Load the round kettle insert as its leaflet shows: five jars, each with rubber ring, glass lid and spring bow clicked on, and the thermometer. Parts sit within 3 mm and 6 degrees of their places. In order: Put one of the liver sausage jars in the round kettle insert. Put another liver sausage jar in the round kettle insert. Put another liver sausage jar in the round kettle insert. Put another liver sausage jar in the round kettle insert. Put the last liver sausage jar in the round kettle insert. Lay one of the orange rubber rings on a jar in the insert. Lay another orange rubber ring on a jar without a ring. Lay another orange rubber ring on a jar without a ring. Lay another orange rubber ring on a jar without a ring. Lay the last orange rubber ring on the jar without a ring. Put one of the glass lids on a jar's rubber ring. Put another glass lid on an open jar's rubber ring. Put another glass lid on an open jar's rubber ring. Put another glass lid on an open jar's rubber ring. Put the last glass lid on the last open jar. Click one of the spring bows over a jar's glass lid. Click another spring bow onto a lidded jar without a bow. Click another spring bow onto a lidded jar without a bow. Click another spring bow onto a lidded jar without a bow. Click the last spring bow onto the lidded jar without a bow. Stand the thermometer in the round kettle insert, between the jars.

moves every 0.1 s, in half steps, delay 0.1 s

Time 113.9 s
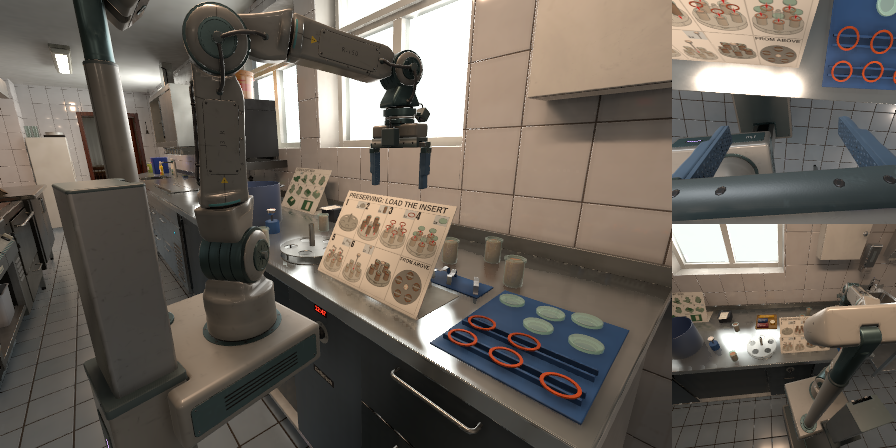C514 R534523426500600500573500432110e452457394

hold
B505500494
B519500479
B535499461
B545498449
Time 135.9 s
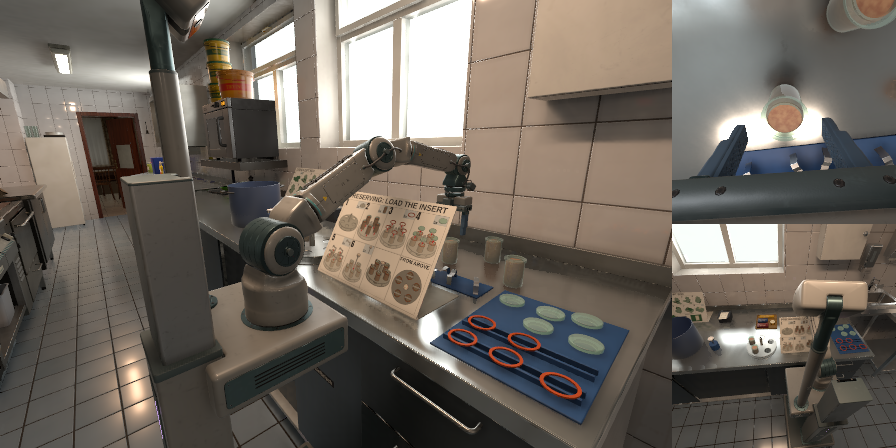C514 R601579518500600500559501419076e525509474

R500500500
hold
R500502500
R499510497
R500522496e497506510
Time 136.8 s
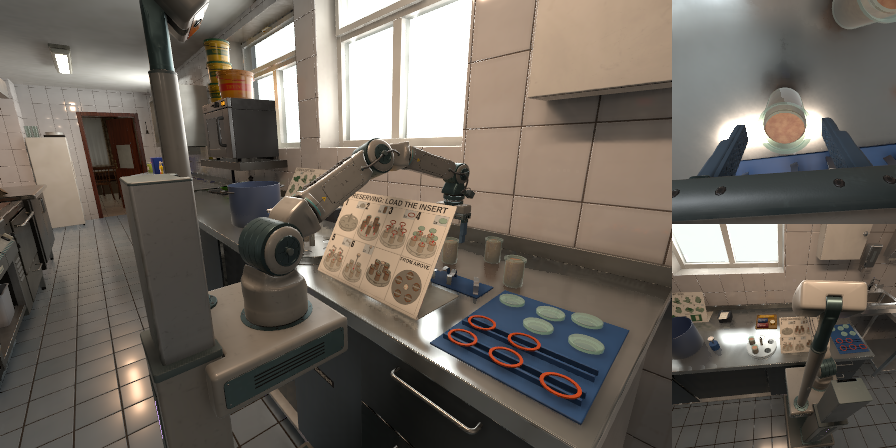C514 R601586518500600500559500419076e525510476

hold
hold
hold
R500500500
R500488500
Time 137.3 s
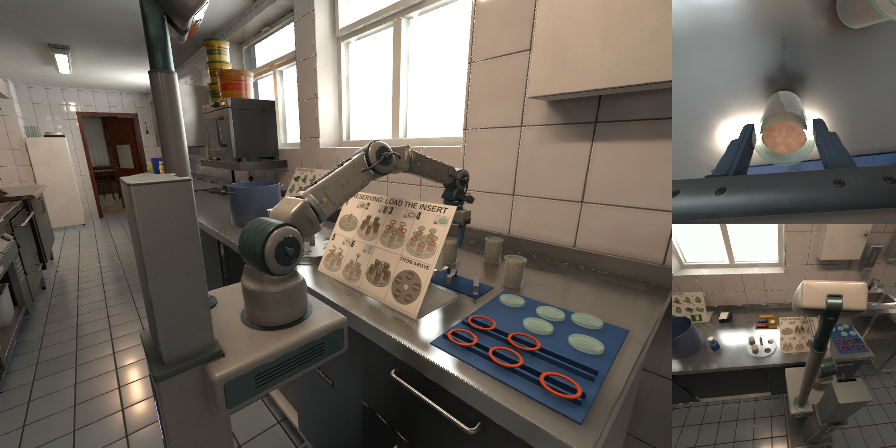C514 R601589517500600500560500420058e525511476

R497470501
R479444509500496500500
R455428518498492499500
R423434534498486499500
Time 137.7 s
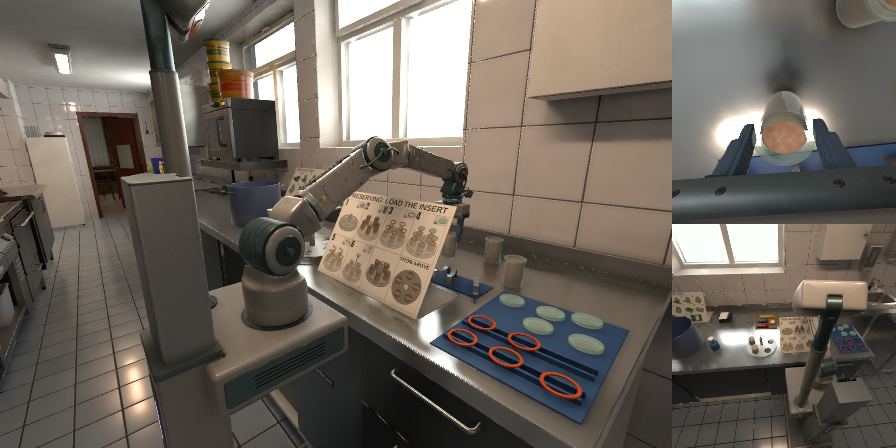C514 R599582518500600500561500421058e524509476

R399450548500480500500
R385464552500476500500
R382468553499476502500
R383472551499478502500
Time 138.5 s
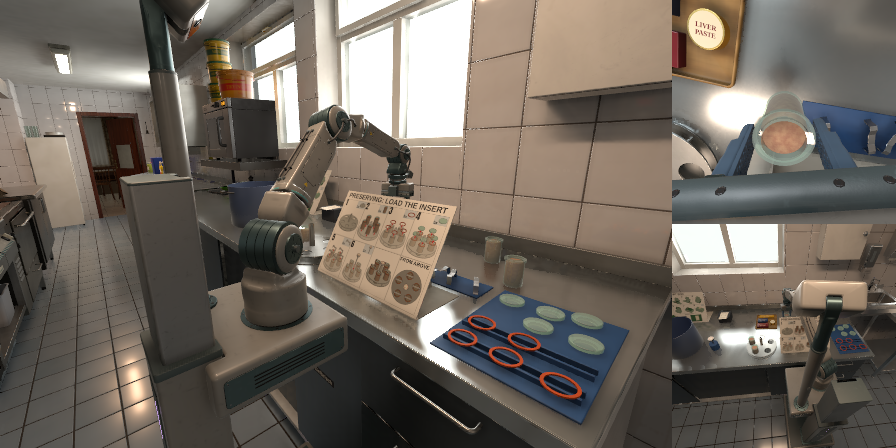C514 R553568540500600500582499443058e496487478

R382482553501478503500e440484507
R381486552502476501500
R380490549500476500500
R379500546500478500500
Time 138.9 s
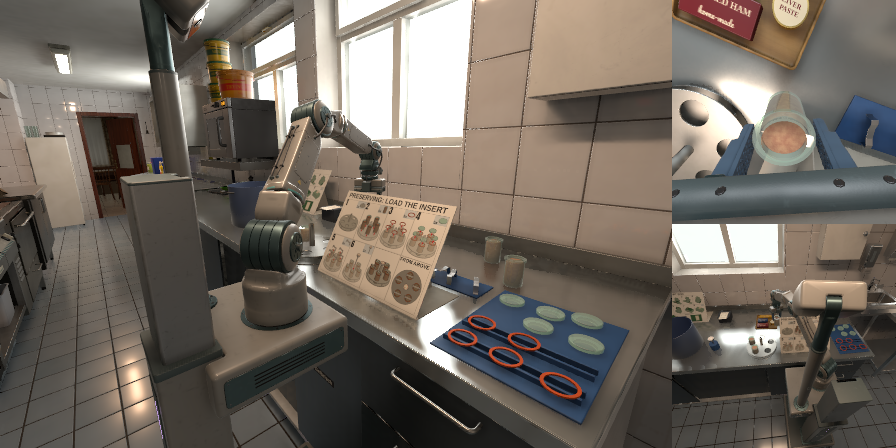C514 R529565551500600500591500458058e484483479

R380508545500478500500
R379518542500478500500
R385524536500478500500
R405538529499482502500
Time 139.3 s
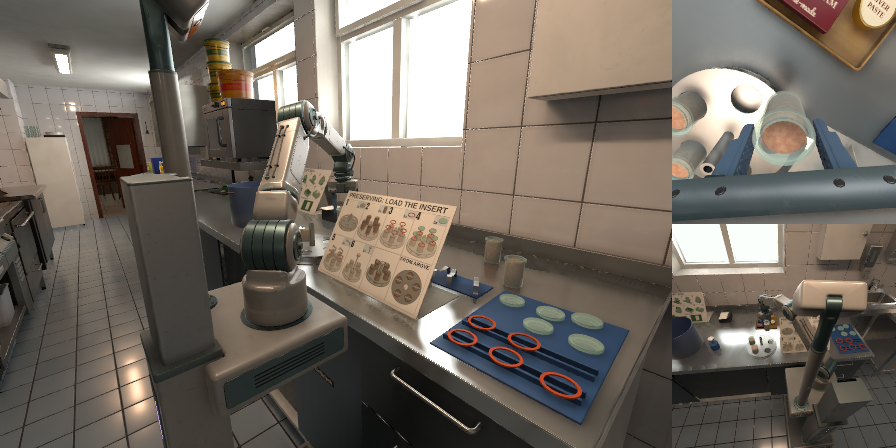C514 R504568560500600500596500473058e474483481

R433548521501486503500
R464544511
R486530504
R496514500500500500500
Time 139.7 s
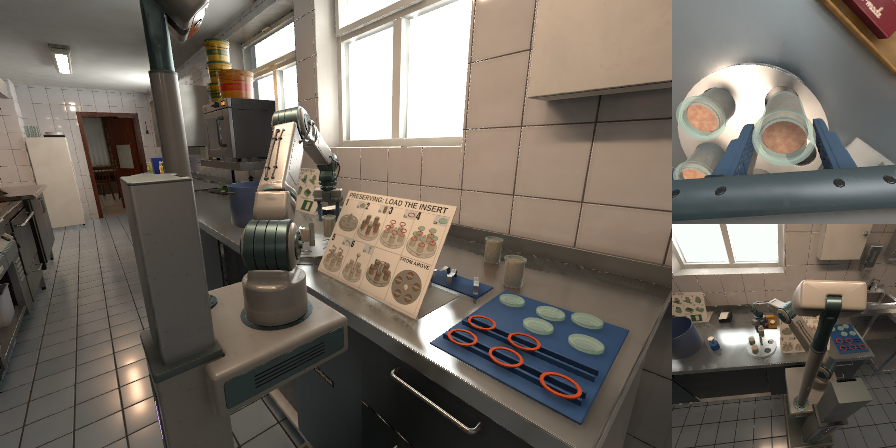C514 R492577564499600500598501481058e469486485

hold
hold
R501498498
hold
hold
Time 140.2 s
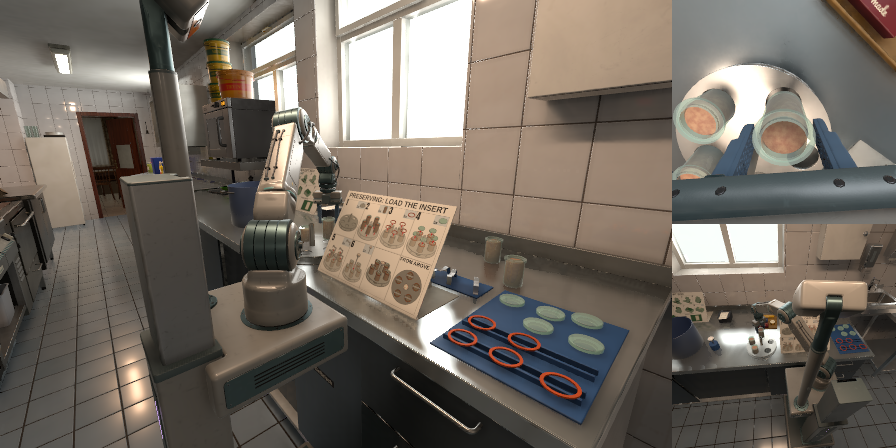C514 R492578564499600500598500481058e468486486

R500506500
R498514499
R497522501497500501500
R499522502
R500528500500500500500
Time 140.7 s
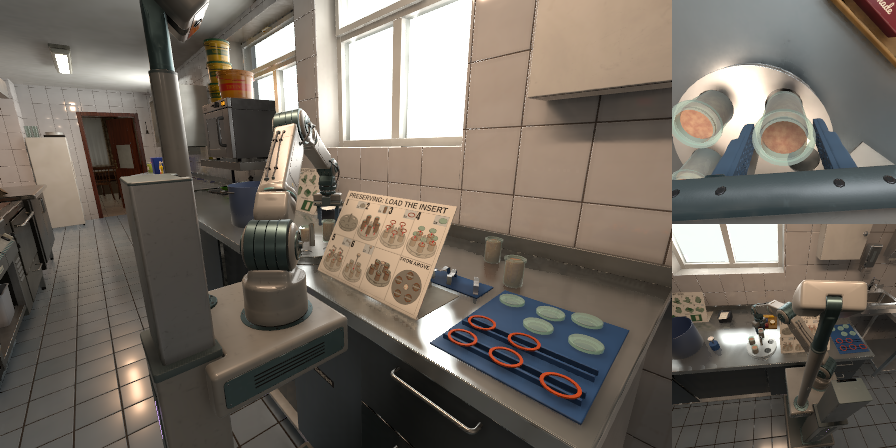C514 R491581564499600499598501481058e468488487

R501532498
R501528498
R502520501
hold
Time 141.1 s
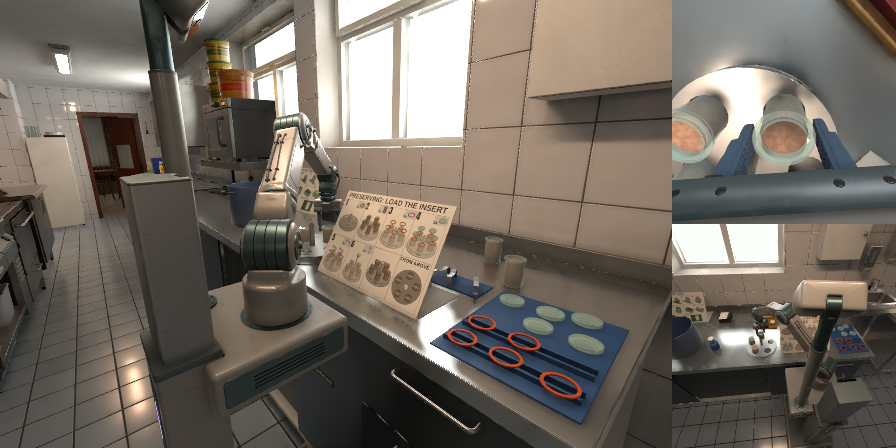C514 R491587564499600499598501481058e469490489

hold
R499504497500500500514
hold
R500502500
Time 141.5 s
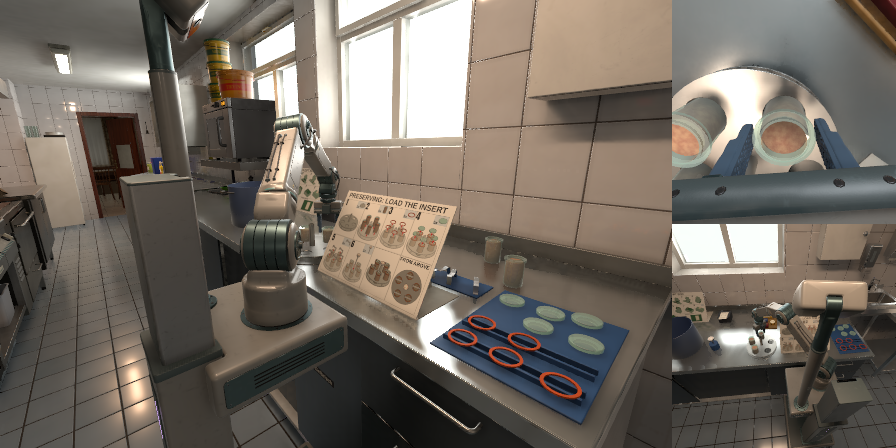C514 R491588564500600500598500481072e469490489

hold
R500498500
R500486500
R503468499
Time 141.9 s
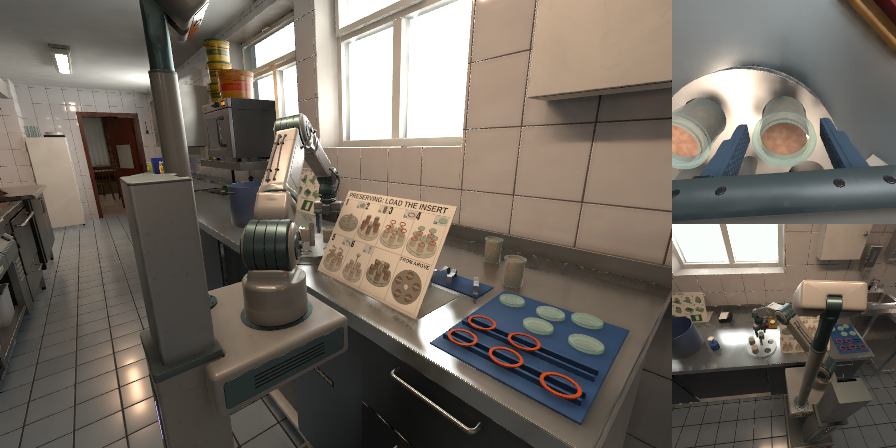C514 R491589564499600499598500481072e469490489

R510444499
R524426495500504500500e502480480
R557426489499510502500e514482483
R589440482497516501504e533490487
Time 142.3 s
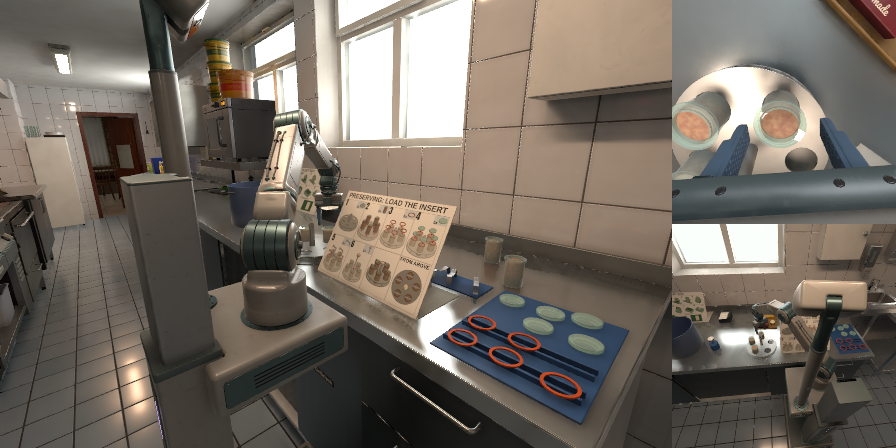C514 R494578564500600500598500480072e469487486

R615456476500520500500e545494489
R622468473503522499500
R623476471505522499500
R624484469506520497500
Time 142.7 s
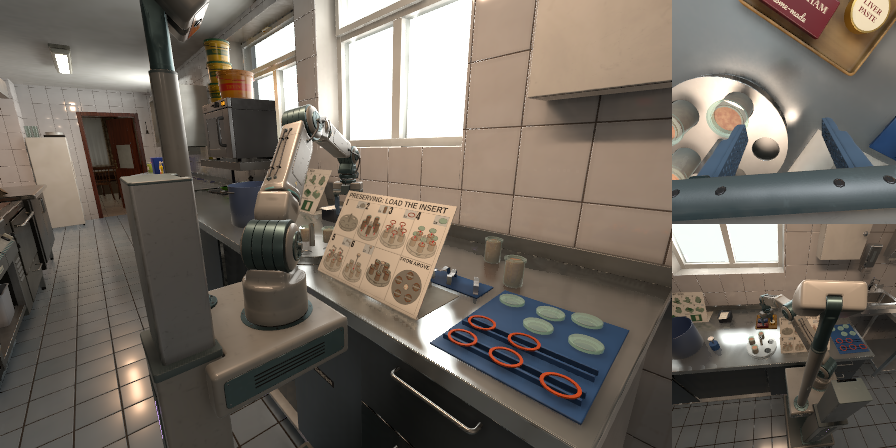C514 R515568559499600500594501467076e477485483

R625490466507520495500
R624494465510520494500
R624496465513522494500
R625500463514520492500
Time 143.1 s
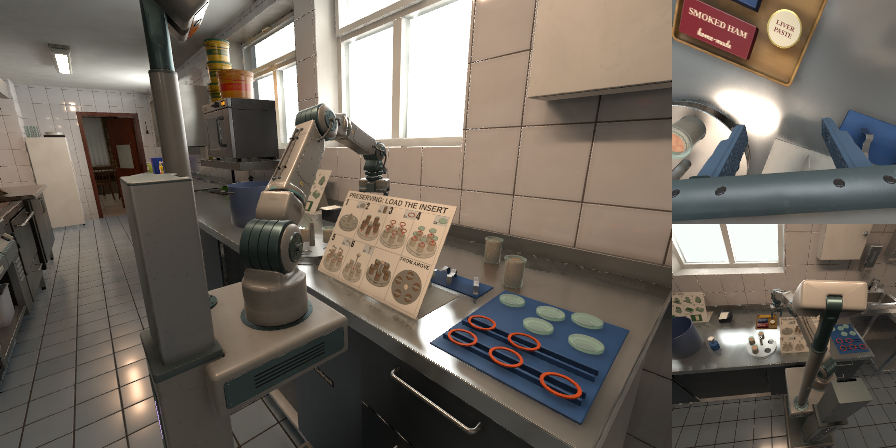C514 R540566552502600505588500453076e488486480

R626502461513520489500
R624502460513520489500
R624502460513520489500
R624502460515520490500
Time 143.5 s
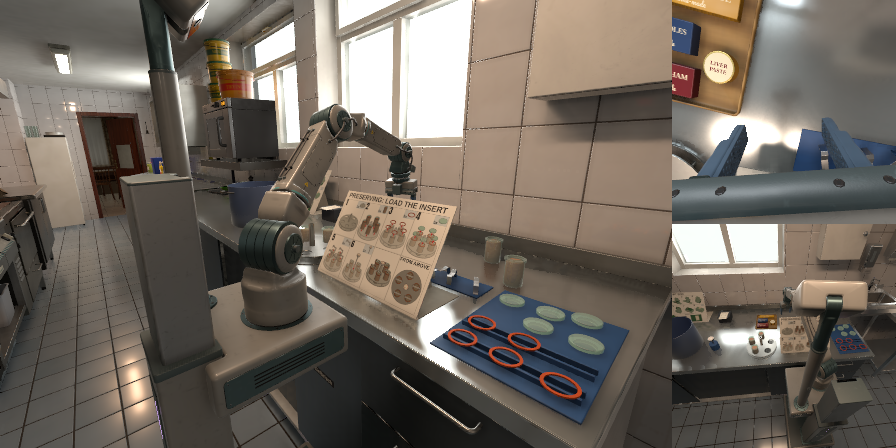C514 R566566544510599514581500441076e498487477

R624504460513520489500
R625504458511520488500
R624506460511520488500
R625506458512520486500
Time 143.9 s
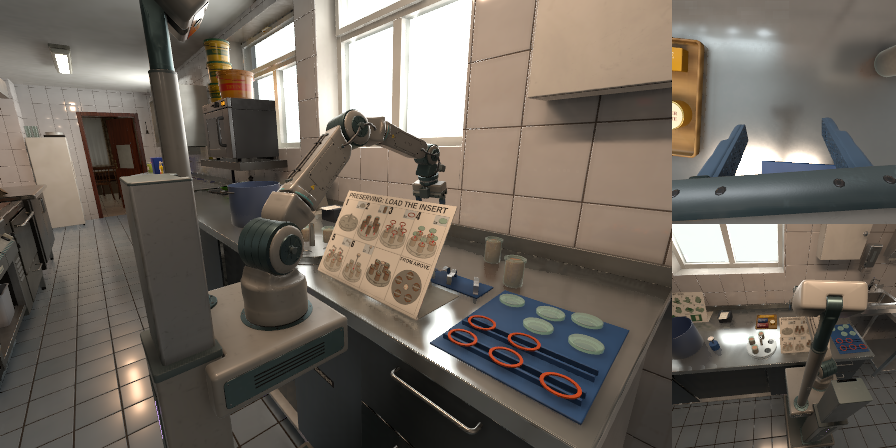C514 R592567535520596520571500430076e510492474

R626510457512520486500e556544491
R625510458512520486500
R624514460511520485500
R620520460509520484500
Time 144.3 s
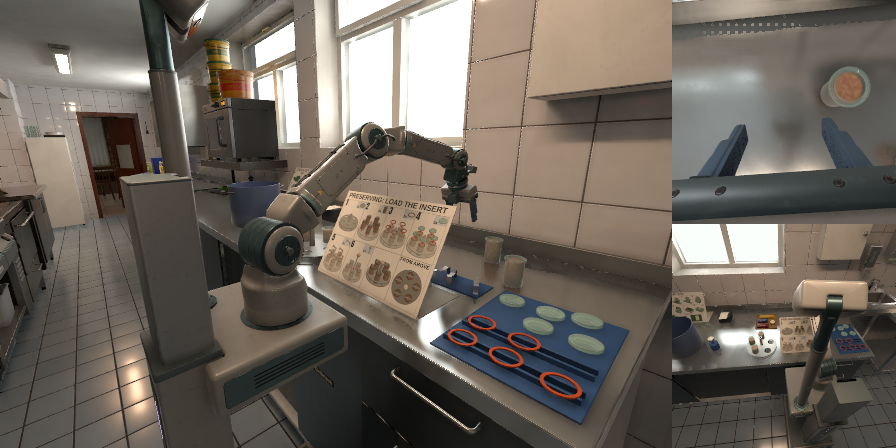C514 R618568526532592524561500420076e522501471

R598532466507516488500
R571540476505512491500
R542538487504506493500
R519530495
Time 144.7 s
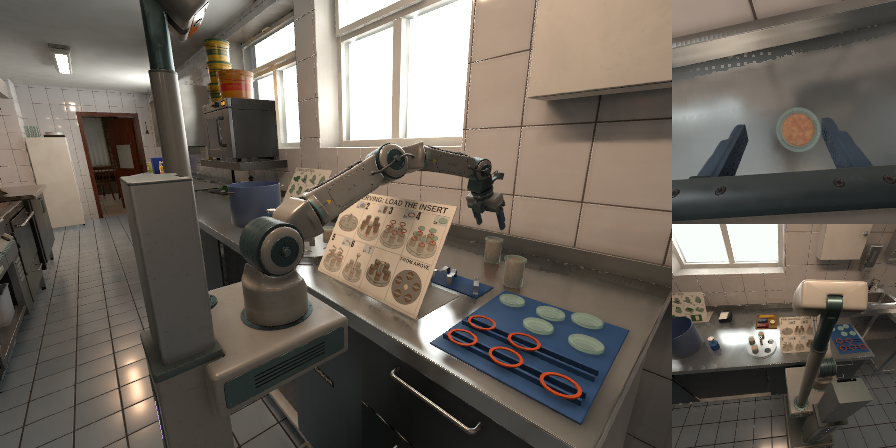C514 R638574519542588524551500414076e534515468

R503516499
hold
hold
hold
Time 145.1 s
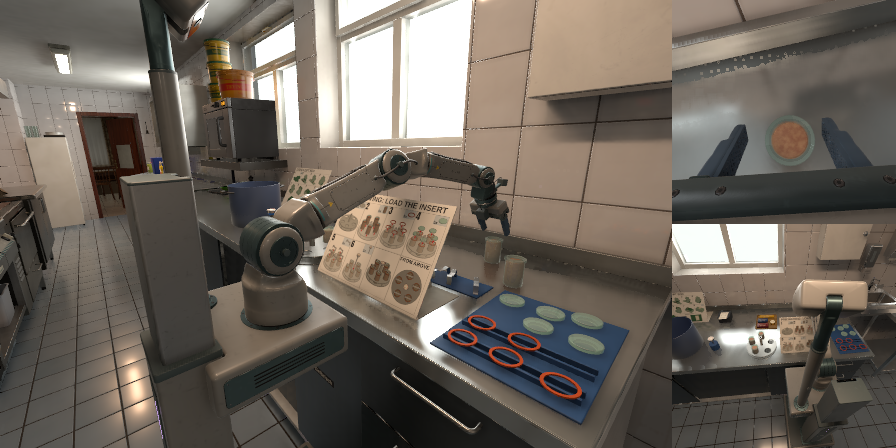C514 R641579518544587525550500413076e535517468

R499508497
R501520494
R502536492
R501546494
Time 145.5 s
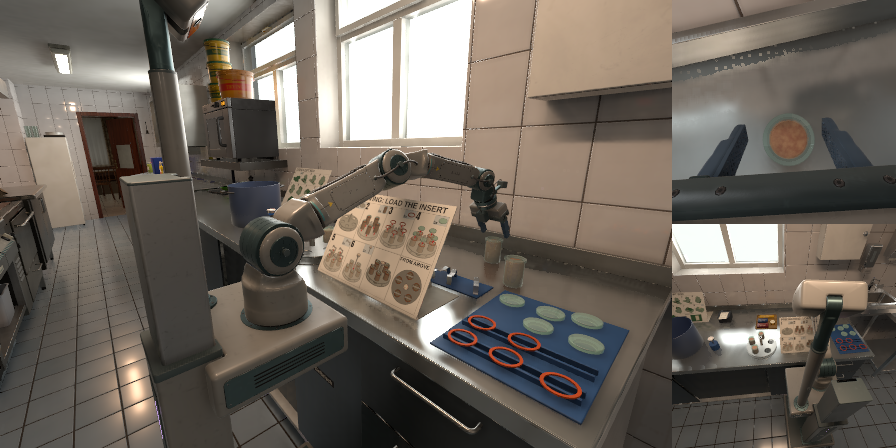C514 R641581518544586525550500413076e535517468

R500542496
R500526500500502500474
R500512500
hold
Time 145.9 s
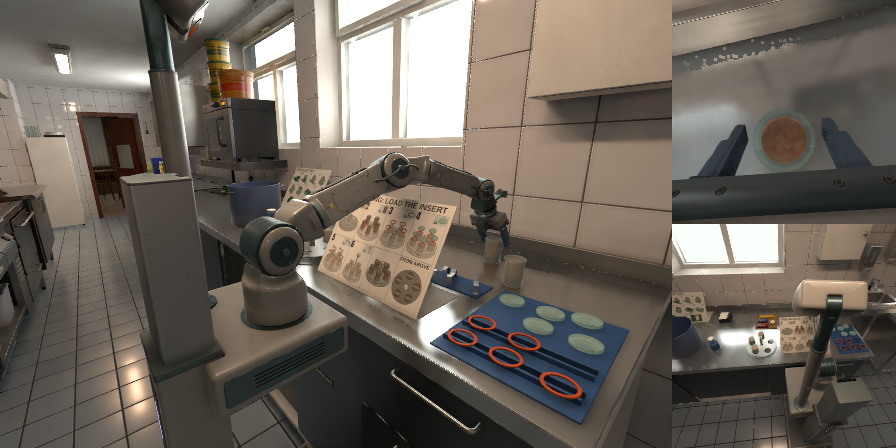C514 R641589517544587524549500413076e536519469

hold
hold
hold
hold
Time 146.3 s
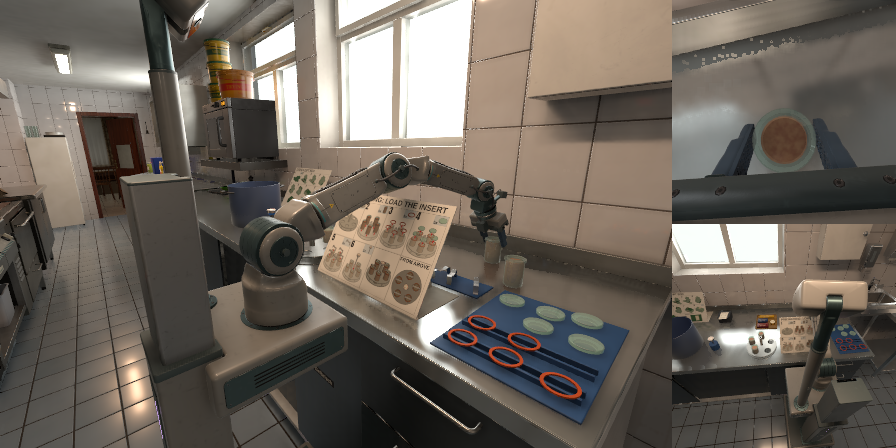C514 R641589517544587524549500413058e536519469

hold
R500496500
R500484500
R495468501
R475442507
R449426517
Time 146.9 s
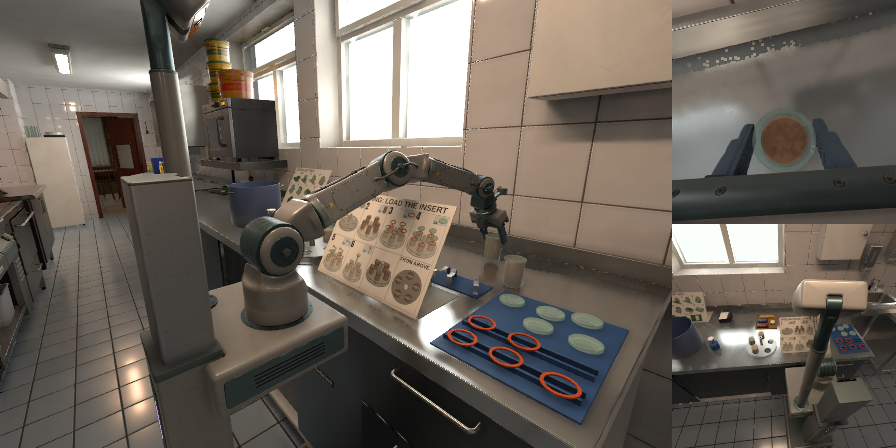C514 R640585517544587524549500413058e535518469

R418424527
R397436531
R386446534
R382452537
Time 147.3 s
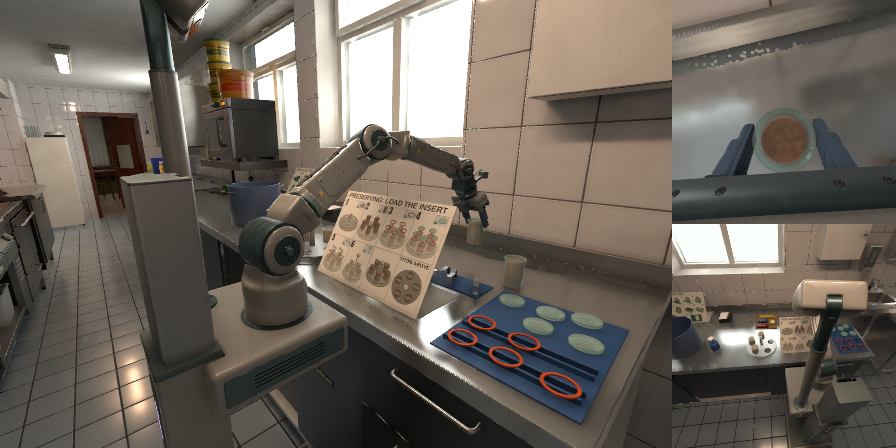C514 R623571523544586525549500413058e522501471

R382454537e405436513
R381456536499498502500e405444508
R381458536
R381458536
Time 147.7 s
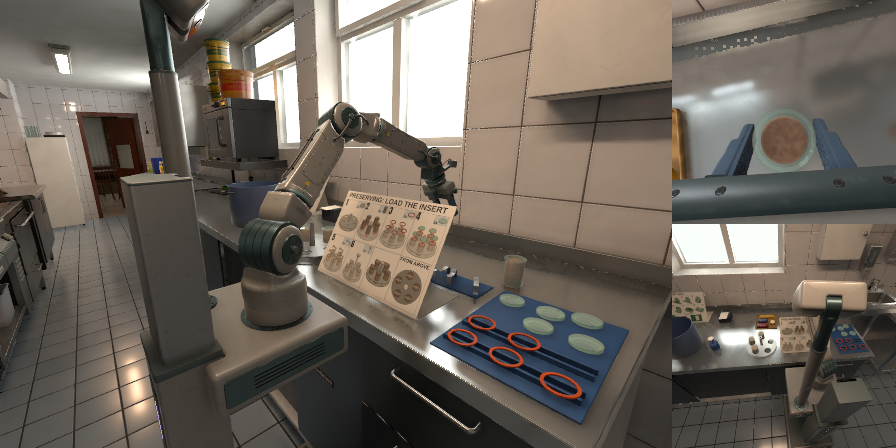C514 R598562531543587525550500414058e502486473

R381460536500498500500
R380462537
R379464535500498500500
R379466535500496500500
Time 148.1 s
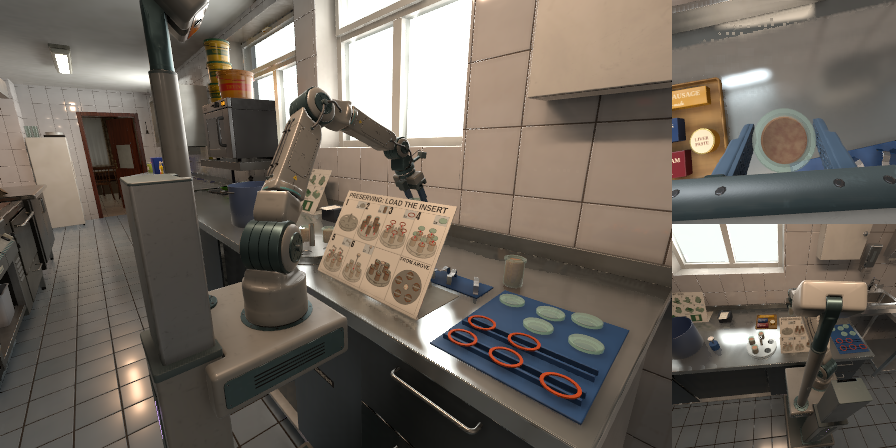C514 R574554539543586526551500414058e484477471

R377470534
R375474533500496500500
R374480532499494502500
R374484527499492502500e436484479
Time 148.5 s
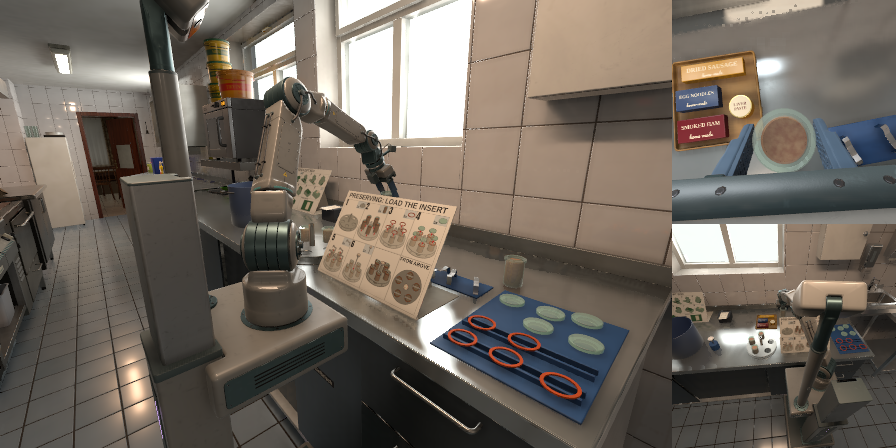C514 R548548546542586527554500416058e469471467

R374492523500492500500
R369500515500490500500
R371510505498488499500
R375520493500488500500
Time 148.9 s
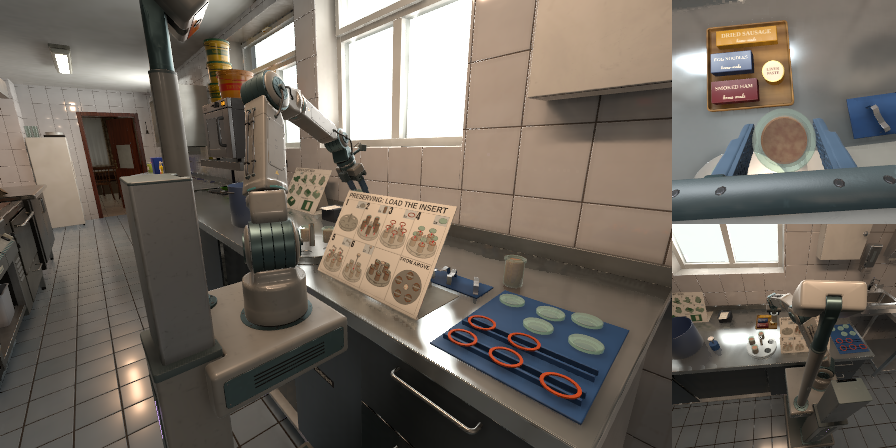C514 R521547550540587530559500419058e456468462

R378534479500486500500
R383542468500484500500
R389550457500484500500
R394556451499484502500
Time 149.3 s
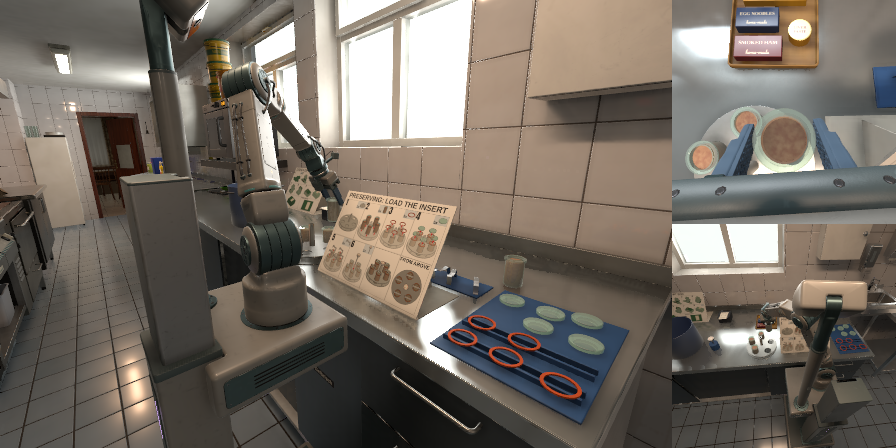C514 R496555546537586534567500426058e448465453

R399562447499484502500
R409566446500484500500
R427566454500488500500
R448564466498492499500
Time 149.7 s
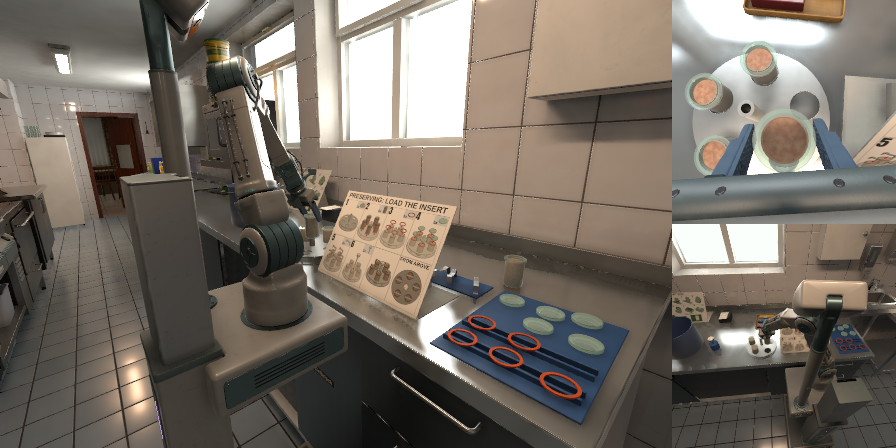C514 R476568535533586538575500434058e442463445

R471550481
R489534491499498502500
R498516496
hold
